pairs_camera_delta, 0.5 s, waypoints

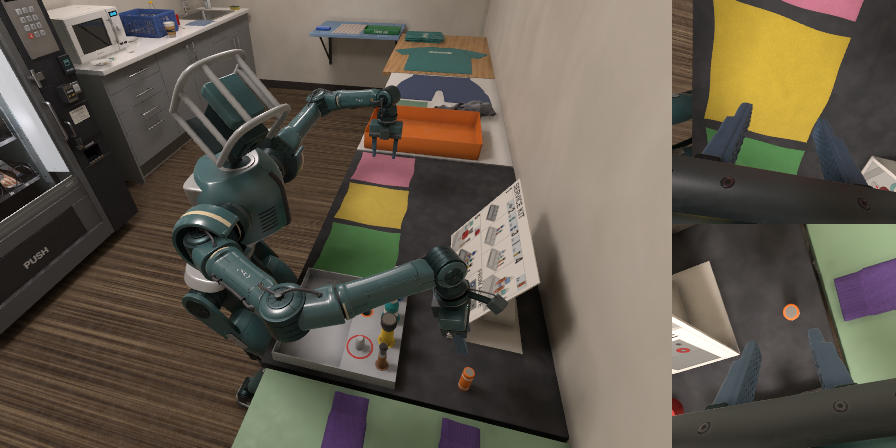R 271 241 775, 34 78 52, -35 62 -70, 47. L 175 -254 1324, 1 77 63, 97 14 -19, 60. Base. Camera 863, -2 -77 -64

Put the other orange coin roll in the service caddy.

R: position x=+28 y=+82 z=+42 rotation rx=-0.2 ry=+0.3 rz=+0.0 | L: position x=+0 y=+0 z=+0 | base forward=+0 left=+0 turn_left=+0.0
